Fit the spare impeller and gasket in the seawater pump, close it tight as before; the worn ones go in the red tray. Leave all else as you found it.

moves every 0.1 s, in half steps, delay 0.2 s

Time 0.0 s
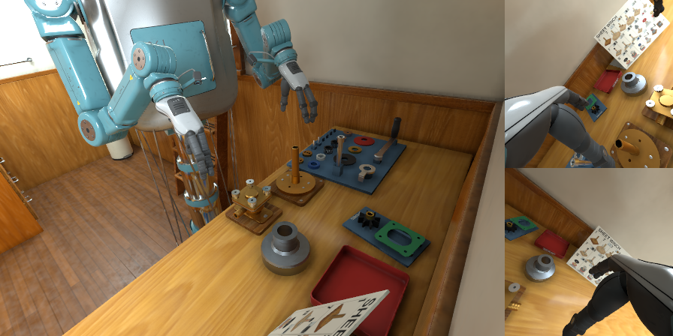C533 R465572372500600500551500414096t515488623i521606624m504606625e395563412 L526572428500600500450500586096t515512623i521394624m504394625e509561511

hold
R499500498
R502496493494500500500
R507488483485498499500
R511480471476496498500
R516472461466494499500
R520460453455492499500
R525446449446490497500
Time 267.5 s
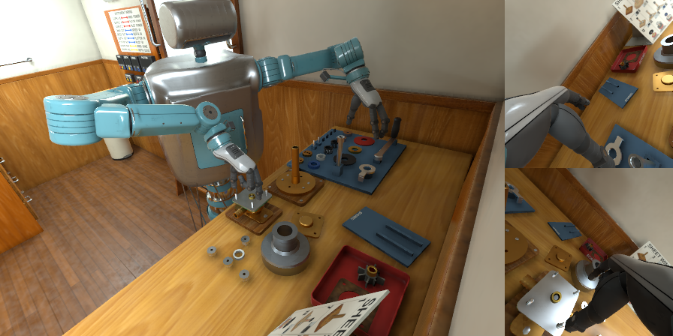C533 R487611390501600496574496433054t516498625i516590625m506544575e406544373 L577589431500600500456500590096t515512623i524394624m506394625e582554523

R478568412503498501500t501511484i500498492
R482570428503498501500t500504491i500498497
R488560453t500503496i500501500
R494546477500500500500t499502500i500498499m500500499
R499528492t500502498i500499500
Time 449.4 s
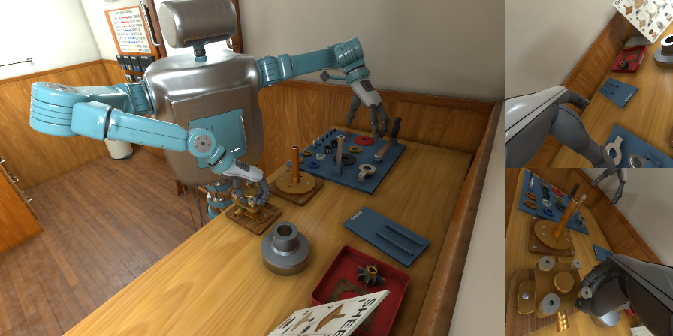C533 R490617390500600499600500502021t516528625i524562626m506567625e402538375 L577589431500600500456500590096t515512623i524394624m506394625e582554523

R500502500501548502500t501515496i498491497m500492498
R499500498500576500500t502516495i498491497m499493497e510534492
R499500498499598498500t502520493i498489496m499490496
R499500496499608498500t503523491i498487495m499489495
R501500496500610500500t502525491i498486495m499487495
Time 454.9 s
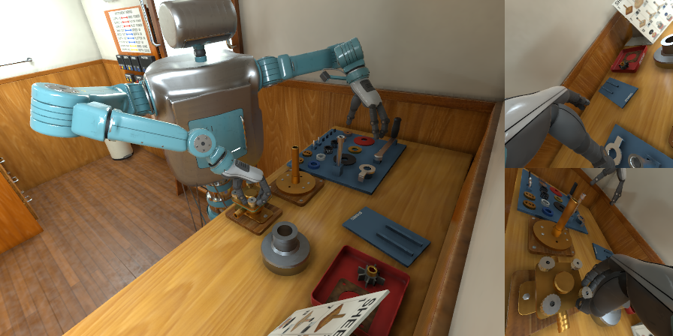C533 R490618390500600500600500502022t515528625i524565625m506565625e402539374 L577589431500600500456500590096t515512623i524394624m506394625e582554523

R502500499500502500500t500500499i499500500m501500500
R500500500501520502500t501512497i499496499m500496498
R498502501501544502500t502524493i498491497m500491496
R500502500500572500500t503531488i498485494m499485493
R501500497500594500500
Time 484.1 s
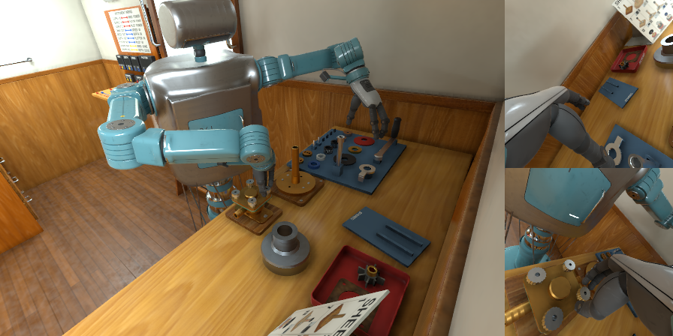C533 R500616402501600500507500600032t515524624i524570626m506570625e435561380 L577589431500600500456500590096t515512623i524394624m506394625e582554523

R499506498498458501500t500504500i500494500m500495500
Rt500504500i500494500m500495500
Rt500499500i500494500m500495500
R500500500498506501500m500500499
R500500500498534501500t501512497i499494498m500495498
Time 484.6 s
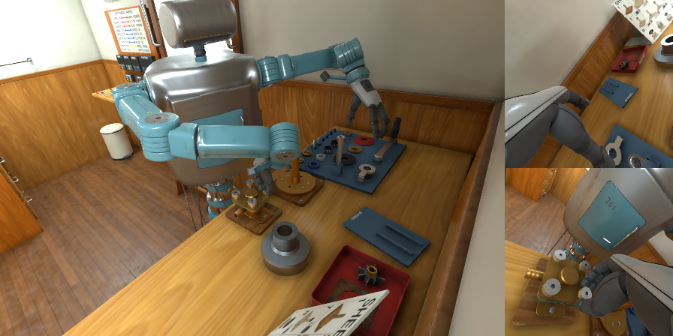C533 R500618402501600500464500593020t515528624i524562626m506564625e444562385 L577589431500600500456500590096t515512623i524394624m506394625e582554523

R501502497500564500500t503525492i498490496m499490495
R501500497502578499500t504533487i497486494m499485494
R500500500502576499500t506530488i497486494m499485493
R503500501500548500500t508530488i496485494m499483493
R504498501499520498500t511530488i497487495m499482492
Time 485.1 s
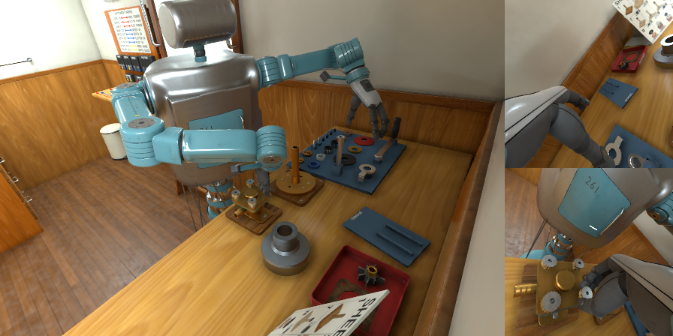C533 R500618402500600500508500600015t510531623i525559625m506564625e431562378 L577589431500600500456500590096t515512623i524394624m506394625e582554523

hold
hold
R506500498500528500500
R506500498500550500500
R506498498499540498500
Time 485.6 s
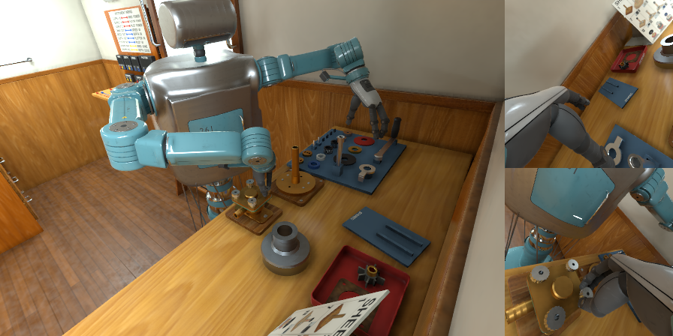C533 R500618402500600500525500597014t512531624i525556624m508564625e426561376 L577589431500600500456500590096t515512623i524394624m506394625e582554523

Rt510530487i496490496m498480491
hold
Rt512530487
R508500497499506498500e500490500
R508500497499530498500t513530487m496480490
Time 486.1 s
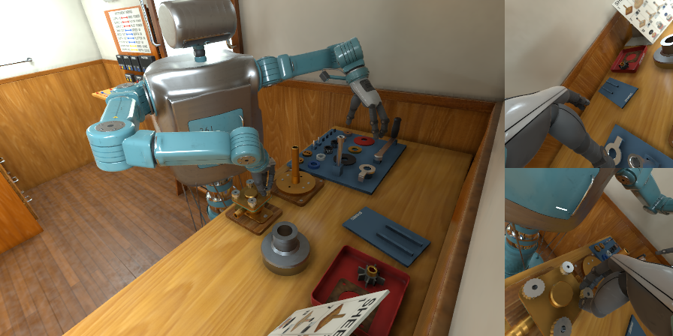C533 R500618402500600500546500589014t511531623i524556625m509564626e422560375 L577589431500600500456500590096t515512623i524394624m506394625e582554523

R508498497500550500500
R507498495500538500500
hold
R509498489t496520491i499490496m498483493
R504498486497502499500t494512495m498485494
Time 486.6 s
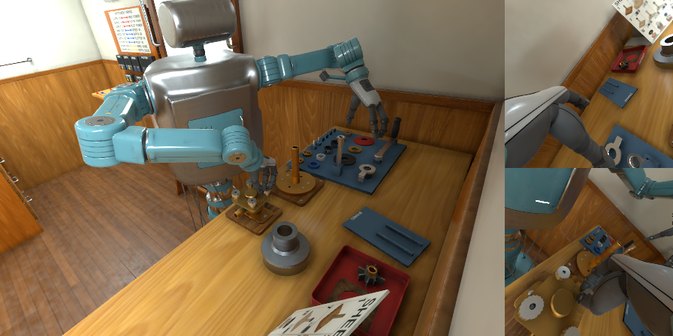C533 R500618404499600501566500575000t524547618i522553623m508561624e418556374 L577589431500600500456500590096t515512623i524394624m506394625e582554523

Rt494513495i498488495m498485494
Rt496512494
R504500486t494504498i498493497m498490495
Rt491488504i500505500m499501499
Rt489477506i501513501m500509500
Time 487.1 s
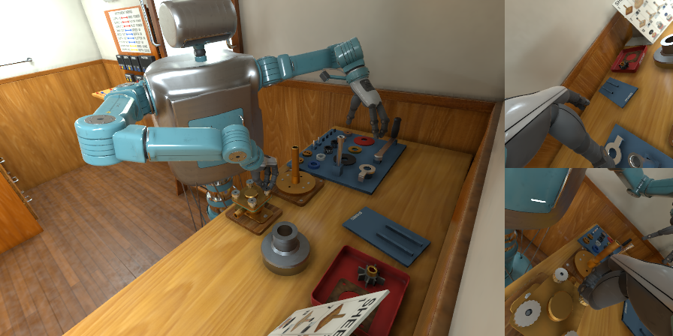C533 R500618404500600501566500575000t526548619i523555625m508560625e418556374 L577589431500600500456500590096t515512623i524394624m506394625e582554523

Rt489475506i501513501m500510500
Rt487470506
Rt484467505i500504500m499503500
R500502481497500499500t482464505
Rt480462504
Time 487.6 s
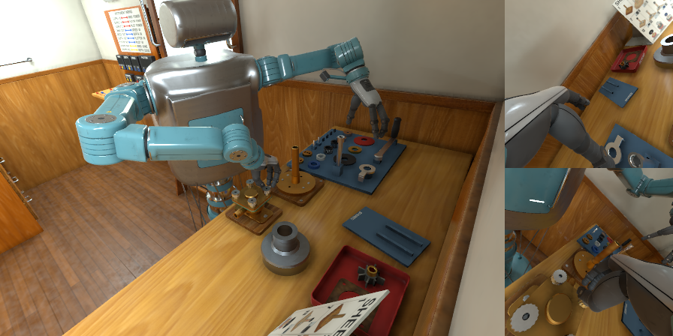C533 R501617404500600501567500575011t525543619i524569626m507570625e418556374 L577589431500600500456500590096t515512623i524394624m506394625e582554523

Rt482474499
Rt501504500
Rt508515501
Rt509516501
Rt505510500
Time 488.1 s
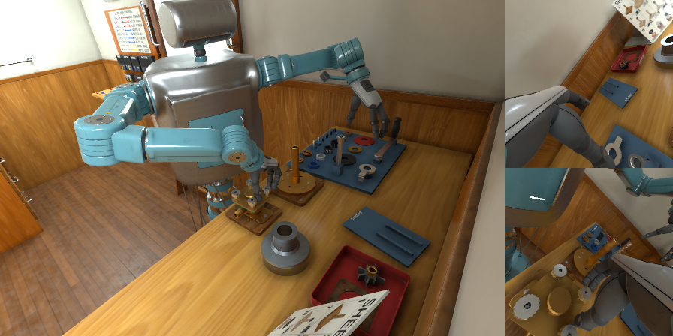C533 R501618402500600500567500574045t508510624i524570626m506570625e417556374 L577589431500600500456500590096t515512623i524394624m506394625e582554523

hold
hold
hold
R500498500500494500500
R500496500500480500500
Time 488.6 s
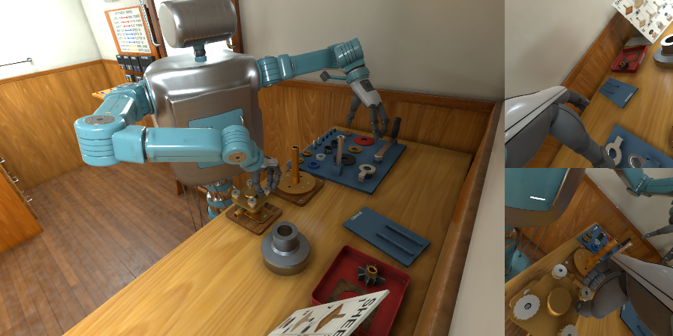C533 R501618402500600500567500575032t515524625i524570626m506570625e418556374 L577589431500600500456500590096t515512623i524394624m506394625e582554523

R499492498498446501500
R499490498498412501500
R500496500500396500500
R501504502500394500500t500503500i500497500m500497500
R501508502500408500500t500505500i500494500m500495500
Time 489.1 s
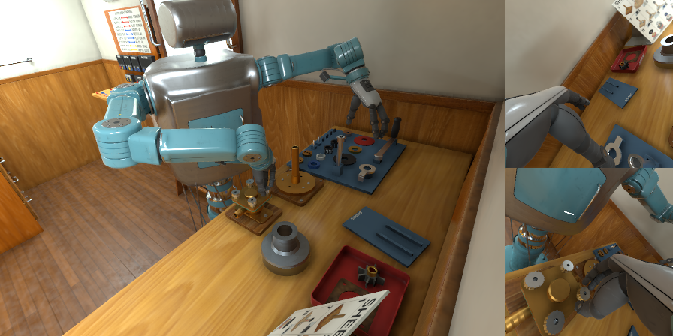C533 R501616402501600499516501599032t515524625i524570626m506570625e430560378 L577589431500600500456500590096t515512623i524394624m506394625e582554523

R501508502501430502500t500505500
R500504500499460503500t500505500i500494500m500495500
Rt500500499i500494500m500495500
Ri500494500m500495500
R500502500500506500500i500499500m500498500
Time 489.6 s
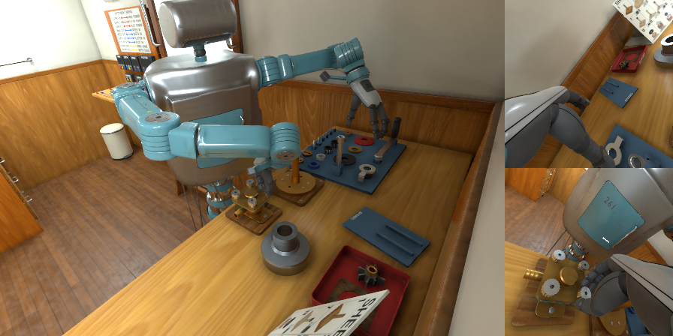C533 R501617402500600500464500593021t515528625i524563626m506564625e444562385 L577589431500600500456500590096t515512623i524394624m506394625e582554523

R502502499500534500500t501514497i499494498m500496498
R501502497500564500500t503526492i498489495m500491495
R499500498499578498500t504534487i497484493m499486493
R500500500499576498500
R502498499500548500500t507530488i497485494m499485493
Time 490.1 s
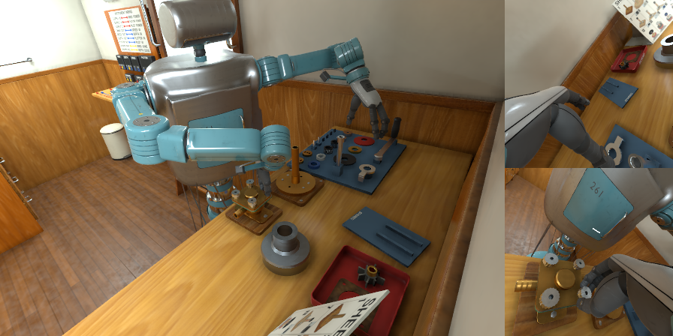C533 R500618402500600500501500600016t512531624i524560625m506562625e434562379 L577589431500600500456500590096t515512623i524394624m506394625e582554523

R504498501502518499500t510530488
Rt512530488
hold
R504498499500506500500t513530488
R504498499500528500500
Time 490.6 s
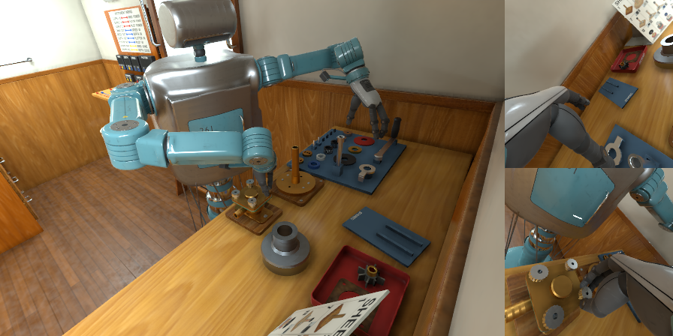C533 R500618402500600500523500597014t509531623i525559625m506563625e429561377 L577589431500600500456500590096t515512623i524394624m506394625e582554523

R504498499500548500500t514530487m499484492
R504498499500538500500
Rt516530487i496486494
hold
Rt518530487i495485494
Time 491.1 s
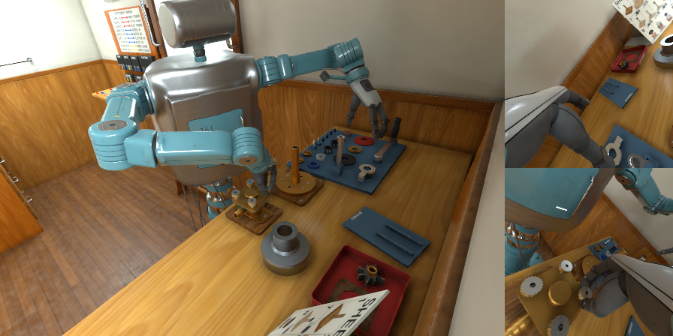C533 R500618402500600500545500589013t507532623i526559625m506562625e423560375 L577589431500600500456500590096t515512623i524394624m506394625e582554523

Rt514523492i496489496m499488495
Rt505508499i499496499m500496499
Rt500499500i501500500m500501500
Rt500499500i500501500
R502500499t501499500i500502500m500502500
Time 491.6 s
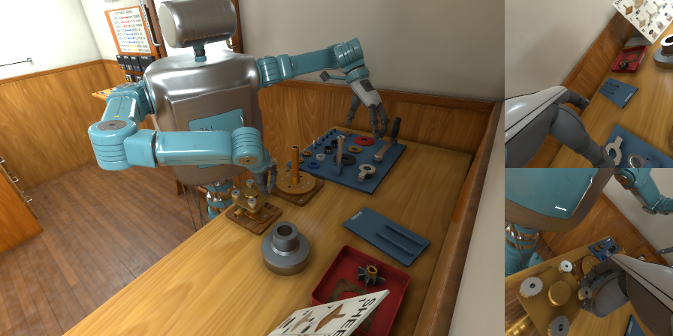C533 R501618402500600500546500589015t507531623i526559625m506563625e423560375 L577589431500600500456500590096t515512623i524394624m506394625e582554523

Rt501498500i499502500m500502500
Rt502495500i500506500m500506500
Rt505492500i500510499m500507500
Rt506494501i498508500m500505500
Rt505497501
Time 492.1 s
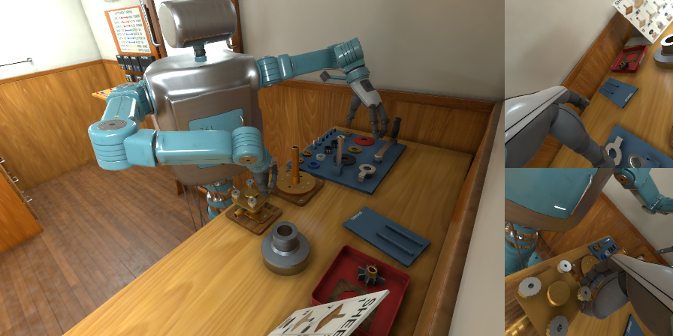C533 R501617402500600500546500589025t508527623i526565625m506568625e423560375 L577589431500600500456500590096t515512623i524394624m506394625e582554523

hold
Rt502500500
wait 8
R500490500
R500480500
R500472500
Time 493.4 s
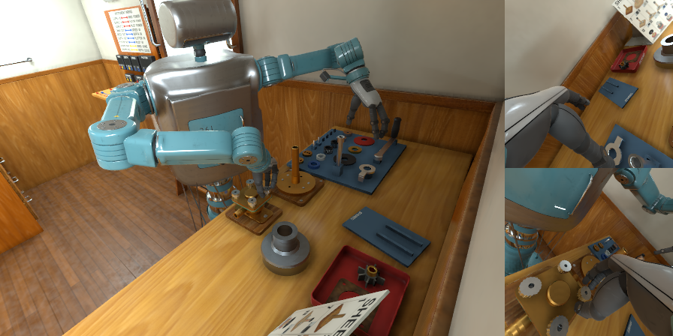C533 R501617402500600500546500589034t515522624i524571625m506571625e423559375 L577589431500600500456500590096t515512623i524394624m506394625e582554523

R499468503500496500500
R489476510500474500500
R477488520500448500500
R471494525500436500500
R471496527500432500500
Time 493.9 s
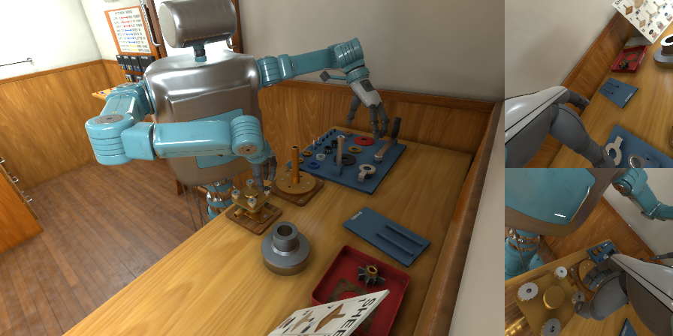C533 R499611403500600500534500594034t515522624i524571625m506571625e425557376 L577589431500600500456500590096t515512623i524394624m506394625e582554523

R466502531500424500500
R462510532500420500500
R471522525500434500500
R481532517501456502500
R490530508499478503500
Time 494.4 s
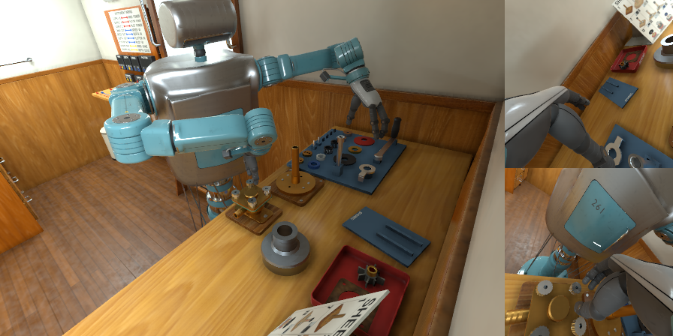C533 R490612411501600500468500595034t515522624i524571625m506571625e433559379 L577589431500600500456500590096t515512623i524394624m506394625e582554523

R497522503t500502500i500498500m500498500
R500512500t500504500i500495500m500496500
Rt500504500m500496500
Rt500504500i500495500m500495500
Rt500504500i500495500m500496500
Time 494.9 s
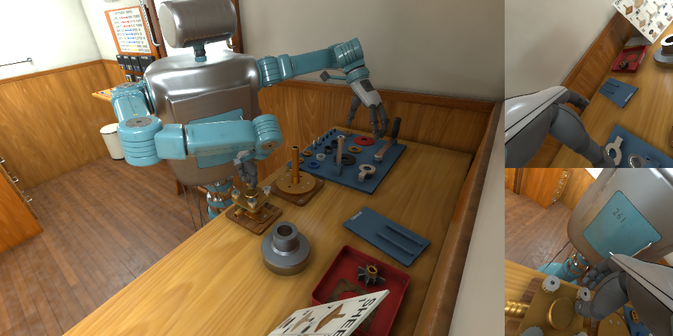C533 R488617413500600500454500589029t515525624i524568625m506568625e435561380 L577589431500600500456500590096t515512623i524394624m506394625e582554523

Ri500495500m500495500
Rt500498500i500495500m500495500
Rt500498500i500495500m500495500
Rt501506499i499498499m500498499
Rt502519495i498493497m500493496
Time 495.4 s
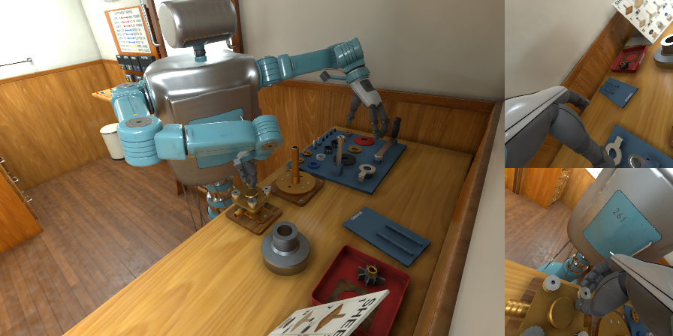C533 R489617412500600500455500589021t515527624i524562626m506563625e435561380 L577589431500600500456500590096t515512623i524394624m506394625e582554523

Rt503530490i497488495m500488494
Rt503531488i498485494m499486493
Rt503531488i498484494m499485493
hold
hold
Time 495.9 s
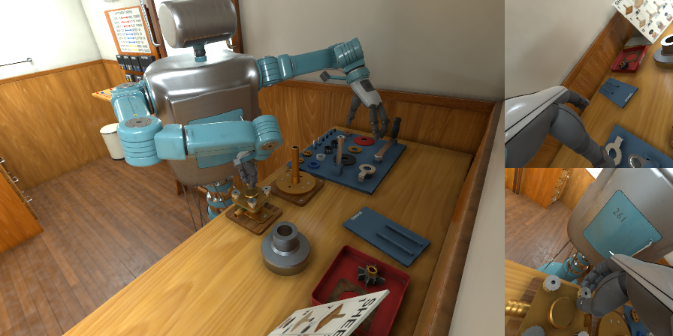C533 R489617412500600500455500589016t515530624i524560625m506561625e435561380 L577589431500600500456500590096t515512623i524394624m506394625e582554523

hold
R500500500500536500500
R500500500499572498500
R500500500499588498500
R502500499502582499500
R502500499502552499500t508530488
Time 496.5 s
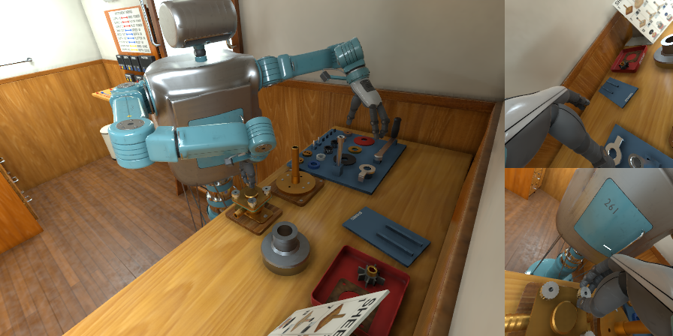C533 R489617412500600499487501599015t513530624i525559625m506561625e425561376 L577589431500600500456500590096t515512623i524394624m506394625e582554523

Rt508527489i496488495m499487494
Rt509530488i496487495m499485493
hold
R502498499500504500500
R502500499500526500500i496486494
